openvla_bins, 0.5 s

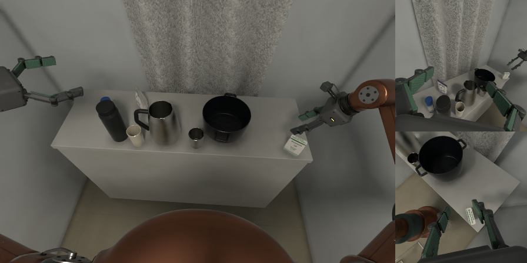R 395 -30 790, -31 27 91, 60 -69 41, 65. L -372 -163 593, 63 -40 67, 70 66 -27, 138. Camera 848, 0 -58 -81

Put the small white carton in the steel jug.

155 152 168 97 145 110 120 128 128 128 128 128 128 255
